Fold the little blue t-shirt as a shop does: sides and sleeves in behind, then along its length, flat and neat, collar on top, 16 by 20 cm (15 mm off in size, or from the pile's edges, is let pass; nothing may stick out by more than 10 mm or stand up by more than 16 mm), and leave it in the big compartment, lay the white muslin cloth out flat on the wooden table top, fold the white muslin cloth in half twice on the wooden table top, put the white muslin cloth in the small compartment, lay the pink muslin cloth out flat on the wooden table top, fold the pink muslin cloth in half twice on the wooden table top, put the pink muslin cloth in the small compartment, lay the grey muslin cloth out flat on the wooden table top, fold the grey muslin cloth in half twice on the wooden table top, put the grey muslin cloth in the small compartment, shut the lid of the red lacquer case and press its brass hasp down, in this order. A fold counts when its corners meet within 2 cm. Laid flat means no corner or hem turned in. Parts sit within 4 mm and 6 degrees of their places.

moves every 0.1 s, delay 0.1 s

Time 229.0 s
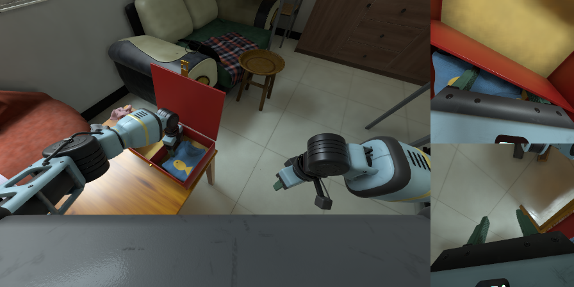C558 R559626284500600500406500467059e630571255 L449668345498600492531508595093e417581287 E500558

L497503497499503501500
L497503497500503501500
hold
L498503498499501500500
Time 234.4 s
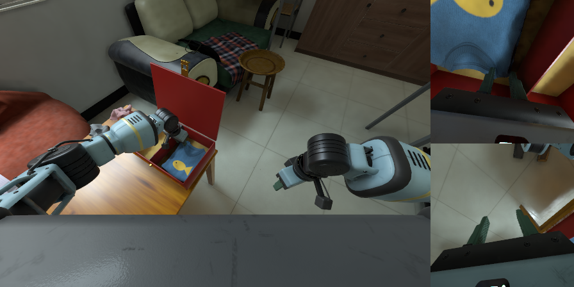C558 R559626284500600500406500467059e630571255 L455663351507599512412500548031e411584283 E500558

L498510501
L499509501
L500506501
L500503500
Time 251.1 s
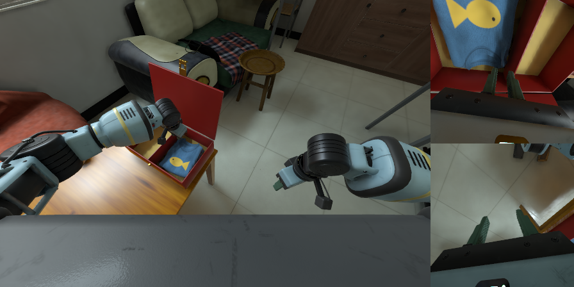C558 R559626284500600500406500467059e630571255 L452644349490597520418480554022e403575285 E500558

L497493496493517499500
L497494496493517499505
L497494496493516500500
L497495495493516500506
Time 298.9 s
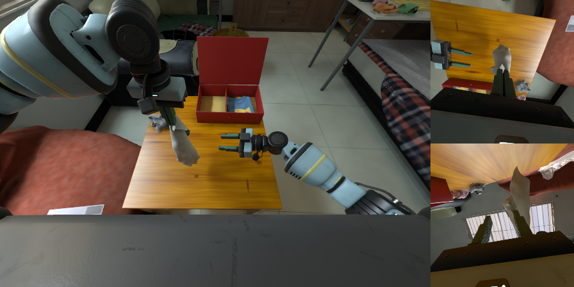C558 R505631329405526518482500402046e601601258 L469581316500600500400500504002e398542291 E500558

L503500496500485500500
L502500497499488500500
L502500498499492500500
L501500499500496500500
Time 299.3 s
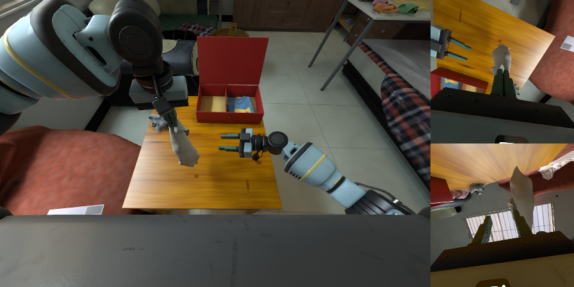C558 R505631329405526518482500402046e601601258 L471581315500600500401500485002e399542291 E500558

hold
hold
hold
hold
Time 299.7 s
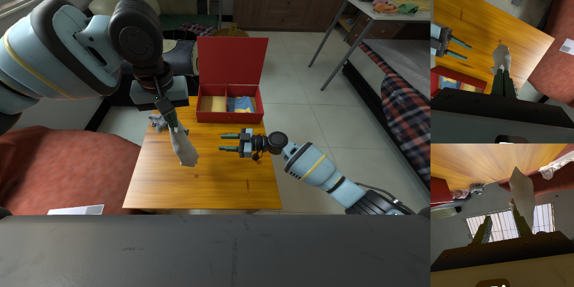C558 R505631329405526518482500402046e601601258 L471581315500600500401500484002e399542291 E500558

hold
hold
L500500500500499500500
hold
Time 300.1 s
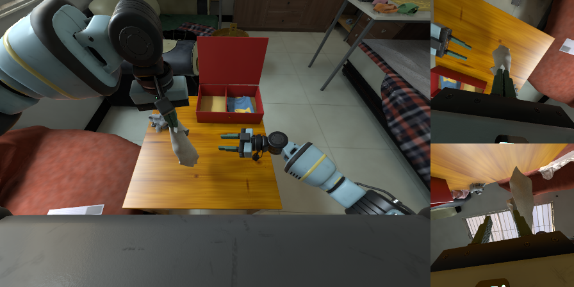C558 R505631329405526518482500402046e601601258 L471581315500600500401500484002e399542291 E500558

hold
hold
hold
hold
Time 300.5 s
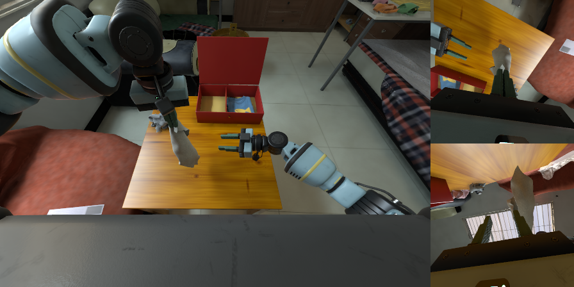C558 R505631329405526518482500402046e601601258 L471581315500600500401500483002e399542291 E500558

hold
hold
hold
hold
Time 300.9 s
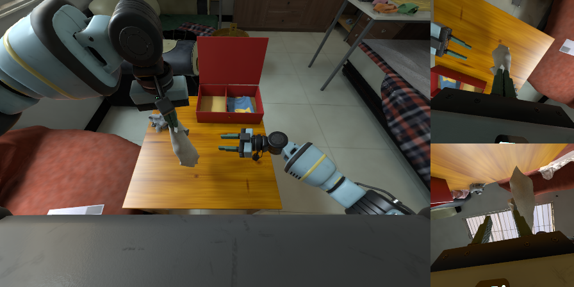C558 R505631329405526518482500402046e601601258 L471581315500600500401500483002e399542291 E500558

hold
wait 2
R497501503501498501500
R494502506501495503500
R489502509500491505500
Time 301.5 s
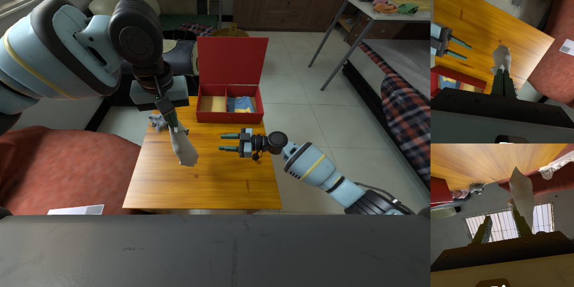C558 R504631330404525516484500401046e598602260 L471581315500600500401500483002e399542291 E500558

R485502511500488506500
R481502510500487506500
R479503508500487506500
R477503505501487507500
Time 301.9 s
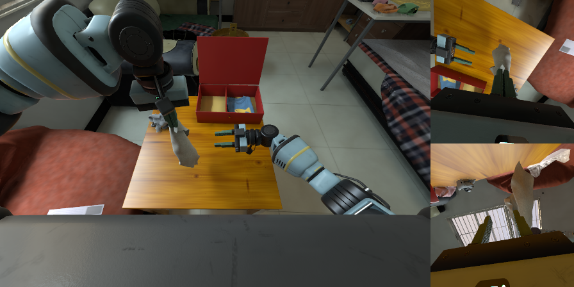C558 R497633334401516498502499400046e581601270 L471581315500600500401500483002e399542291 E500558

R476502503501488506500
R474502500500493503500
R473501498
R472502495500500500500
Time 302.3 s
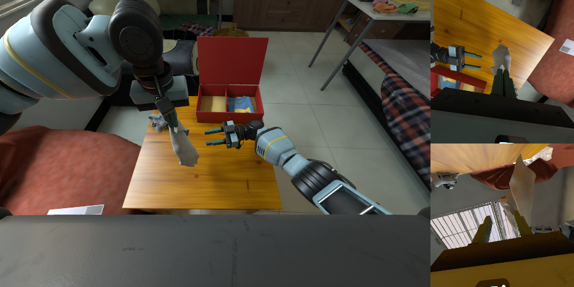C558 R486633334402509484516500401046e565597277 L471581315500600500401500483002e399542291 E500558

R472502494
R477502494
R484501495e495500500
R492500497
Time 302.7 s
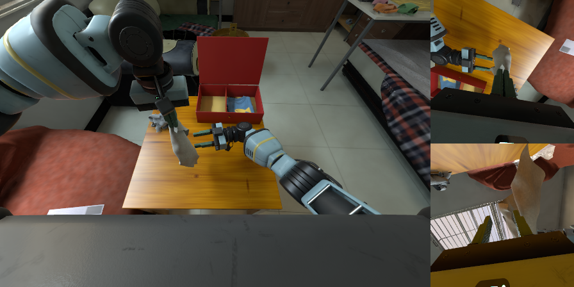C558 R475634332402508484516500401046e559598277 L471581315500600500401500483002e399542291 E500558

hold
hold
R496501499
R492501499
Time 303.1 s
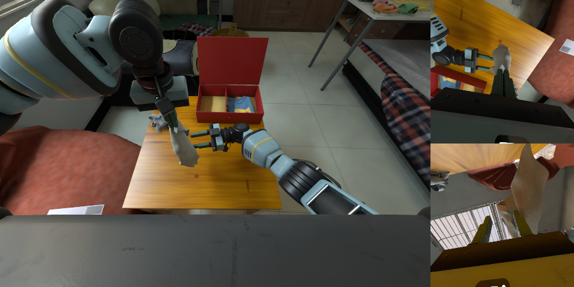C558 R473634331402509484516500401046e558597277 L471581315500600500401500483002e399542291 E500558

R487501498
R485502497
R486502497
R491501498
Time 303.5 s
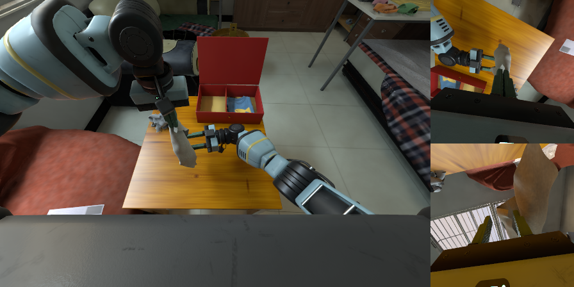C558 R467635330402508484516500401046e554597277 L471581315500600500401500483002e399542291 E500558

R495500499
hold
hold
hold
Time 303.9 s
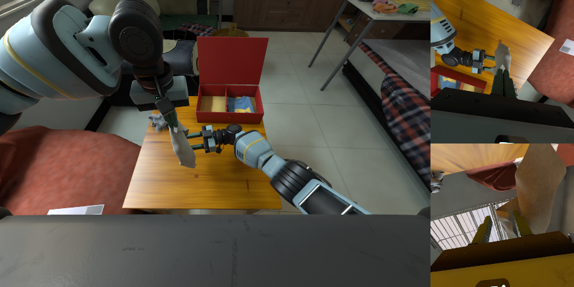C558 R466635330402509484516501401046e553597277 L471581315500600500401500483002e399542291 E500558

R501500500500500500488
R501500499500500500476
hold
R500501498500500500488
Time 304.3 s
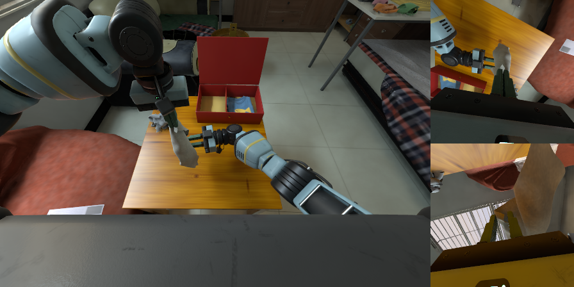C558 R466635329402509484516501401022e553597277 L471581315500600500401500483002e399542291 E500558

R500500498
R501500498500500500494
R500500499500500500494
R500500499
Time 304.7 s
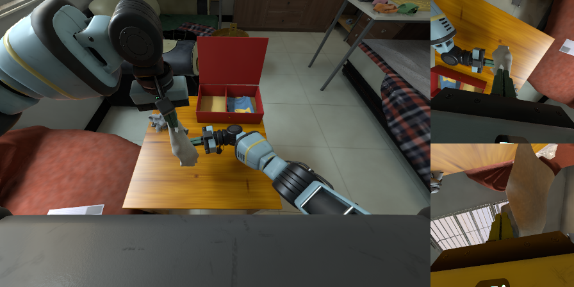C558 R466635329402509484516500401002e554598276 L471581315500600500401500483002e399542291 E500558

hold
hold
hold
hold
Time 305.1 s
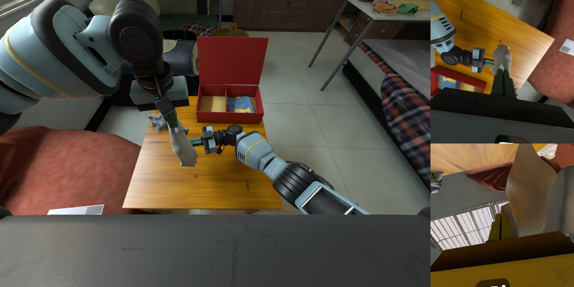C558 R466635329402509484516500401002e555598276 L471581315500600500401500483002e399542291 E500558

hold
R504500500500500498500 L499500500500503500500
R509500500500500496500 L499500501500507500500
R515500501500501493500 L498501502500510500500
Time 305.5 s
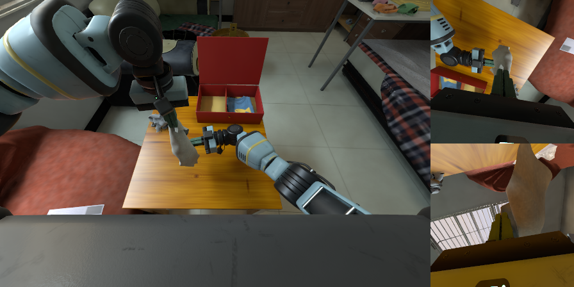C558 R468635329402512484516500401002e558599276 L470581315500600500401500489002e399542291 E500558

R519499501501502491500 L497502502500513500500
R521497501501502491500 L496502503500515500500
R521496501501502490500e533495502 L496502503500517500500
R521496501501502490500e532492504 L496503504500517500500
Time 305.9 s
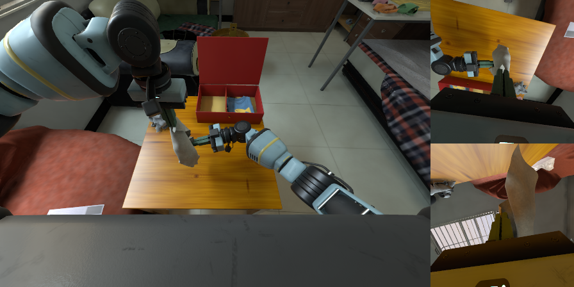C558 R477634329404526488513499401002e572599275 L469582316500600500401500511002e397543291 E500558

R521496501501502490500 L496503505500516500500
R520495502501501490500 L496504505500516500500
R519494502501501490500 L496504505501517500500e496498498
R518494502501502489500 L495504505500517501500
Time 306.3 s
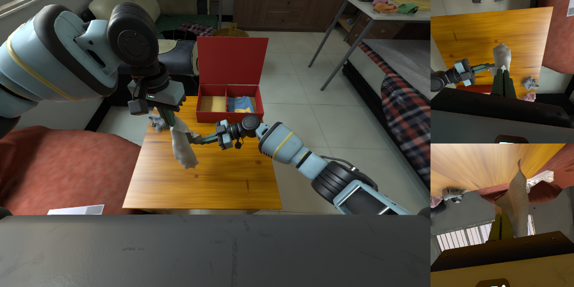C558 R486631330409540491510499400002e584594277 L467584318500600500407500536002e396543290 E500558

R517494502501502489500 L495503506500517500500
R516494502501502488500 L496504506500517500500
R516493502501502487500 L496505507500516500500
R516491503501502486500 L496506508500516500500
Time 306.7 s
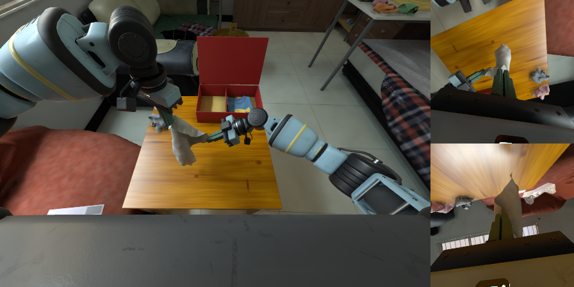C558 R493628331418556495506500400002e592587279 L465585321500600500419500558002e396544290 E500558

R516491503500502486500 L495507508500517500500
R515490503500502486500 L495507509500517500500
R514489503500502485500 L495508510501517500500
R513487502500502485500 L496508510501516500500
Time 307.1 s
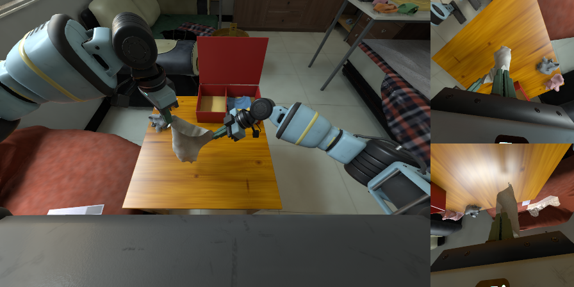C558 R500624333432573498502500400002e596577284 L463589325500600500436500577002e395546289 E500558

R512486503500502485500e501473512 L496508511500516500500
R511485503500501485500 L496507511500517500500
R510485503500501485500 L495508511500517500500
R508483503500501485500 L495508511500517501500
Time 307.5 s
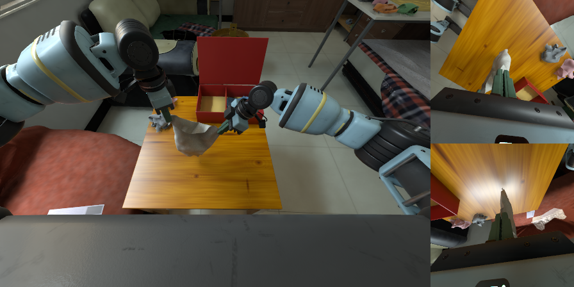C558 R505618334450586500499500400002e595566289 L461592330500600500458500591002e396547289 E500558

R507480504500500484500 L495508511501517501500
R507478504499500483500 L495508511501517500500
R507476504500500483500 L495508511500516500500
R506475504500500484500 L495507511500515500500
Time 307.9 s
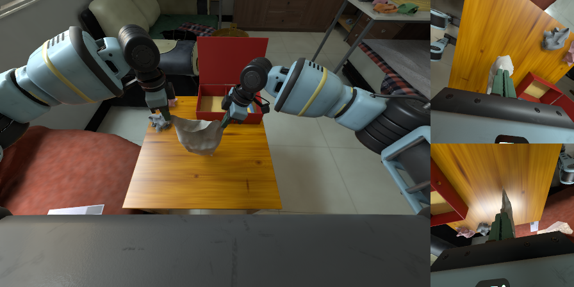C558 R509608337472596500499500400002e589555295 L459596335500600500482500598002e397548290 E500558

R505475504500500485500 L496507511500515500500e503499502
R503480503499499488500 L497506509500512500500e501498501
R501486502499499492500 L498504506501508500500
R501493501500500496500
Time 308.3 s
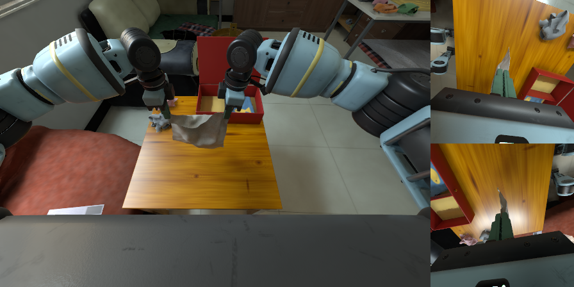C558 R510599338490600500499500400002e582547298 L457598338500600500500500600002e397548290 E500558

L499500501500501500500
hold
hold
hold
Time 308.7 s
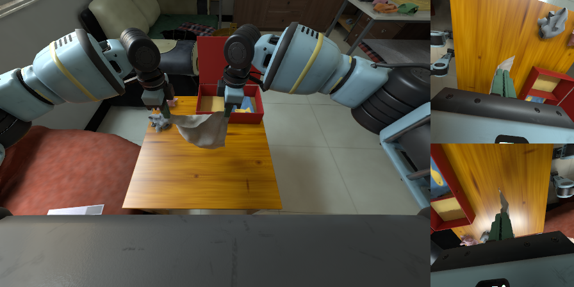C558 R510598338491600500499500400002e581546298 L457598339500600500501500600002e397548290 E500558

hold
hold
hold
hold
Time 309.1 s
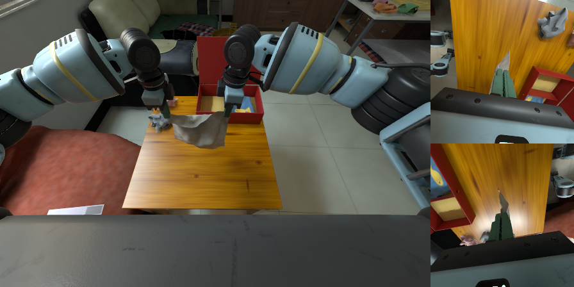C558 R510598338491600500499500400002e581546298 L457598339500600500501500600002e397548290 E500558

hold
hold
hold
hold
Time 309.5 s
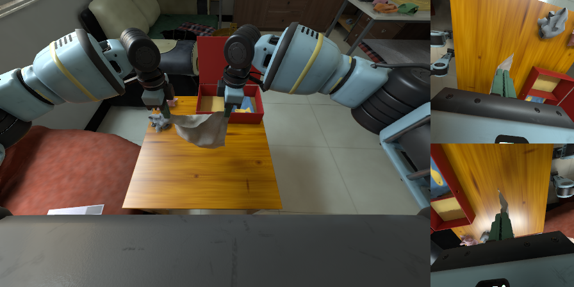C558 R510598338491600500499500400002e581546298 L457598339500600500501500600002e397548290 E500558

hold
hold
hold
hold
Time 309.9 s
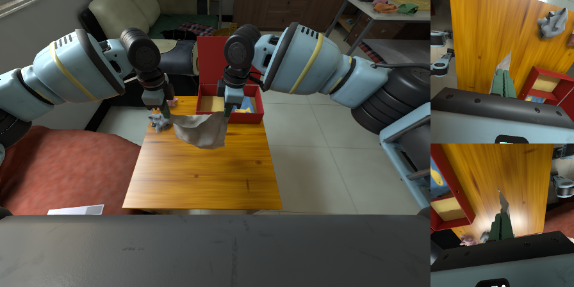C558 R510598338491600500499500400002e581546298 L457598339500600500501500600002e397548290 E500558

hold
hold
hold
hold
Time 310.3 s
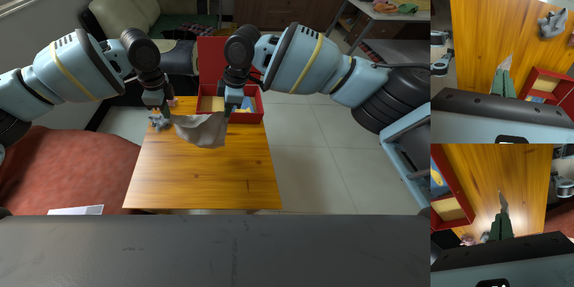C558 R510598338491600500499500400002e581546298 L457598339500600500501500600002e397548290 E500558

hold
hold
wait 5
R501500506501500499500 L501501505501500500500
R503501512502500499500e497494501 L503502512502500500500
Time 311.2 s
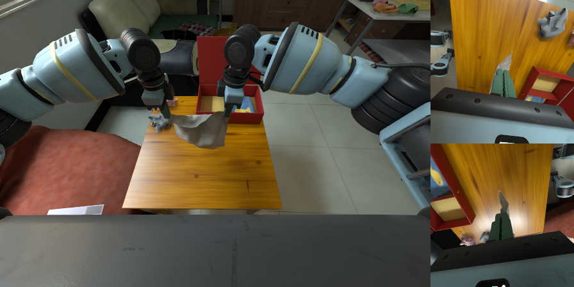C558 R510598338491600500499500400002e581546298 L457598339500600500501500600002e398548290 E500558

R505502519504501498500e496494501 L505505519504500500500
R507502525506501498500 L506507524506500500500
R507503526506500498500 L505509525506500500500
R507504524506500497500 L505511524506500500500
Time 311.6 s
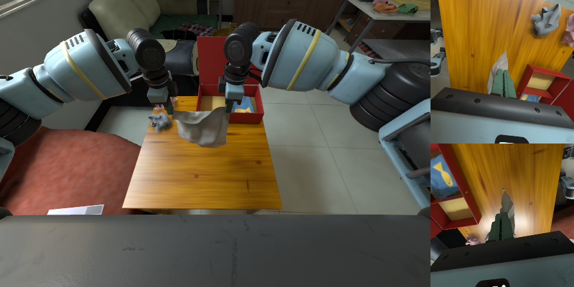C558 R513599347494600507499507400002e578545299 L459601348500600507501493600002e403549293 E500558

R507506520507500497500 L505513521507500500500
R506507516507501497500 L505514517507500500500
R505508511507501497500 L504515511507500500500
R504509507506500498500 L504516507507501499500
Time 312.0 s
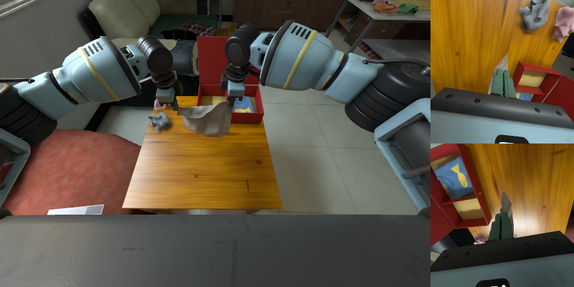C558 R516602356499599516499516401002e577545299 L461607356500599516501484599002e406552294 E500558

R504513503505500499500 L503518503
R504517500504500499500 L503521501501500500500
R503521498503500500500 L503524500
R502523497503501500500 L503525499e505509500
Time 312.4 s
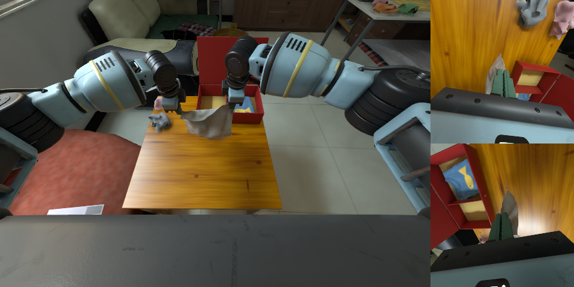C558 R517608357500597523499523403002e580549298 L463615357500598521501479598002e407557293 E500558

R501522496503500500500 L501522499e503507499
R501520494503500500500 L500519498e502508499
R501519492503500500500 L500518494499500500500
R500518489502500500500e506506498 L500516490498500500500
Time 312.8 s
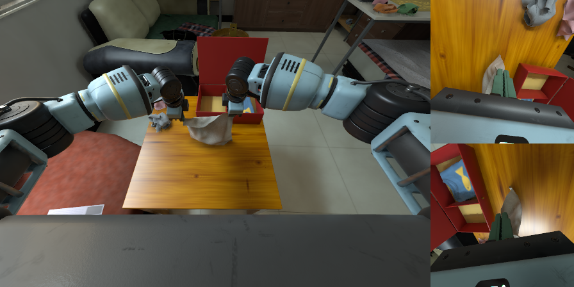C558 R518618354500596528499528404002e582554297 L463625357500598520501480598002e408561292 E500558

R500517485502500500500 L500515487
R500516483503500500500 L500514484499500500500
R500516481503500500500 L500513481498500500500
R500516480502500499500 L500513480498500500500
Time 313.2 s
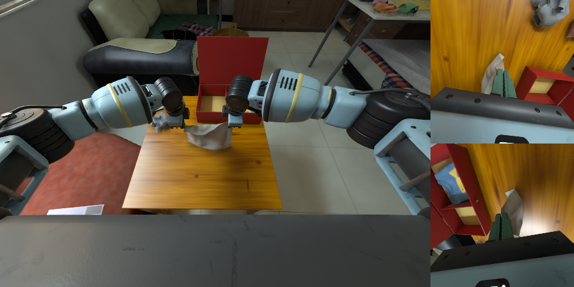C558 R518625347500595532499532405002e585557295 L463631350500598518501482598002e405564290 E500558

R501516479502500499500 L499513479498500500500
R500516479503500500500 L499513478498500500500
R500516479503500500500 L500512479498500500500
R500516480502500500500 L500512480498500500500e494503495
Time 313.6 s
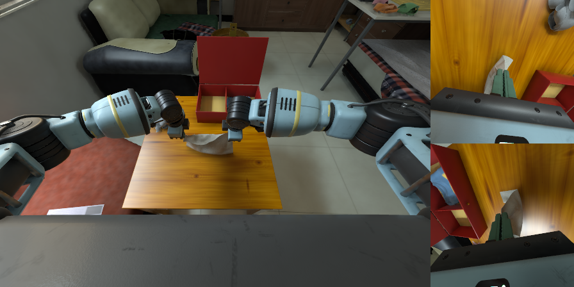C558 R517632338500594535499535406002e588561293 L463637341500599515501485599002e402567288 E500558

R500516482502501500500 L500513482497500500500
R500516482503501500500 L500513484495500500500
R500517482503500500500 L500514483494500500500
R500516483503500500500 L500513483494500500500
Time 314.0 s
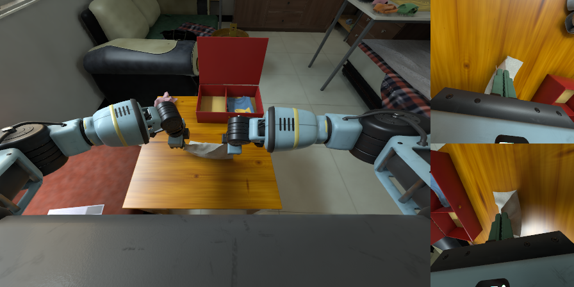C558 R517639330500592539499539408002e589566291 L463643333500600510501490600002e401570286 E500558

R500516483503500499500 L500513483494500500500
R500516483503500499500e500509497 L500512484494500500500
R500517483503500500500e499509497 L500512484493500500500
R500516482503500500500 L500512483493500500500
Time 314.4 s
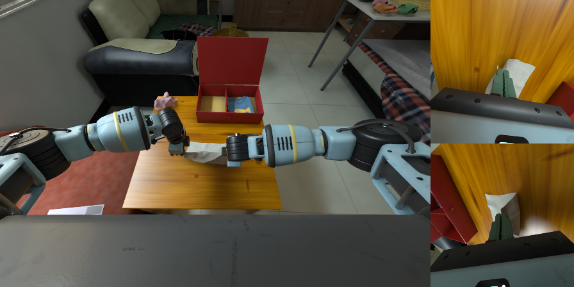C558 R517646322501590544499544410002e589571290 L463649326500600500501500600002e401573285 E500558

R500516482503500500500 L500512483494500500500
R500516482504500500500 L500512483494500500500
R500516482504500500500 L499511483493500500500
R500516482503500500500 L499511483493500500500
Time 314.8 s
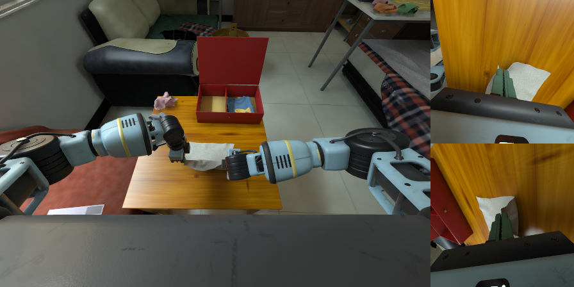C558 R517653314500588548499548412002e589577287 L463654318500600491501509600002e401576283 E500558

R500515482503500500500 L500510483492500500500
R500515482503500499500 L500510483491501500500
R501515482503500499500 L500509482490500500500e504504500
R501515482504500500500 L499509482490500500500
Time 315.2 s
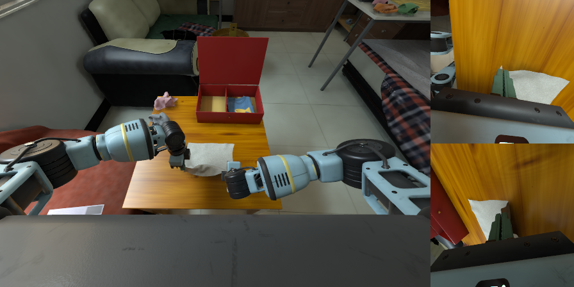C558 R517659306501585552499552415002e588583284 L463658311500598478501522598002e402579283 E500558

R500514482504500500500 L500507483491500500500
R500513484503500500500 L500507483492500500500
R500510487502500500500e496507496 L500505487493500500500
R500506491 L500503491495500500500
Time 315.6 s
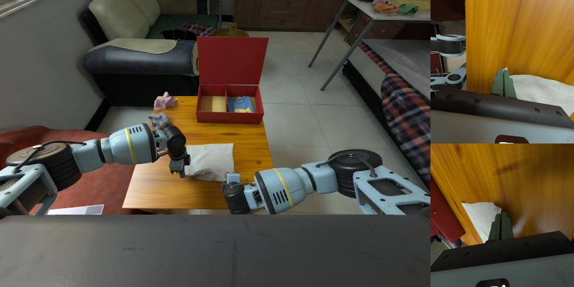C558 R517665298501583556499556417002e586589280 L462661303500594465501535594002e404581282 E500558

R500503496501500500500
L500501499
hold
hold
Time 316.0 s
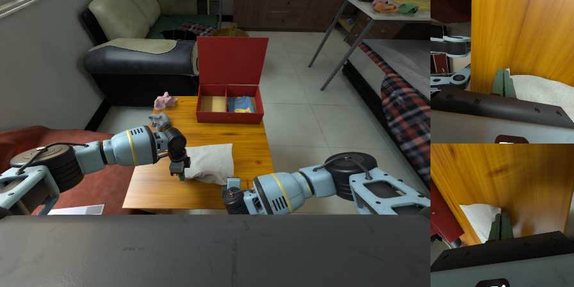C558 R517666297500582557499557418002e586589280 L462662302500593463501537593002e404582282 E500558

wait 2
R500501500 L500501501502500500500
L501503503505500500500
R501502499 L501506505508500500500
R501502499 L502507507511500500500
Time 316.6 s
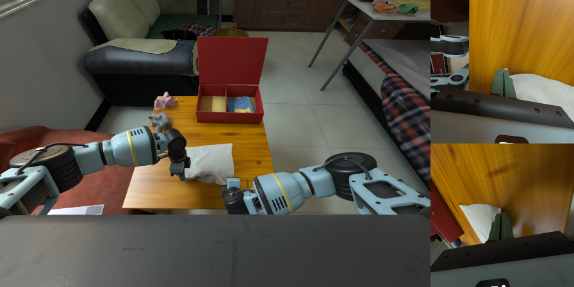C558 R517667297500582557499557418002e586590280 L463663303500595468501532595002e403582281 E500558

R501502499 L502508508511500500500
R501502500 L501508509510500500500
R501502500 L501508510510500500500
R500502500 L501508510510500500500
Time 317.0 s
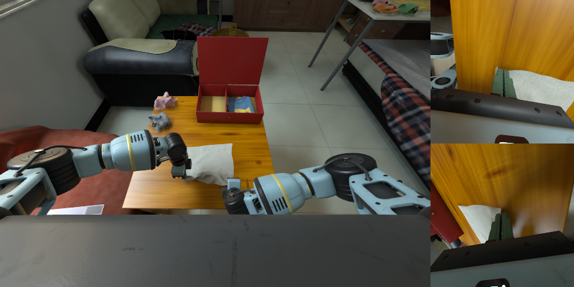C558 R518668297500582557499557418002e586590279 L463667306500599483501517599002e402582280 E500558

R500502499 L501507509510500500500
R500502499 L501507508509500499500
R500502499 L501505507507500499500
L501503505505500500500
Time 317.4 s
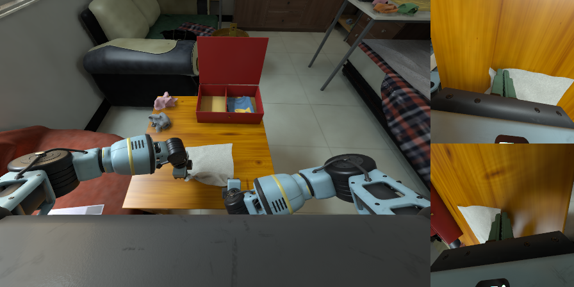C558 R518669296500582557499557418002e586591279 L464670310500600497501503600002e401584279 E500558

R500501500
hold
hold
hold
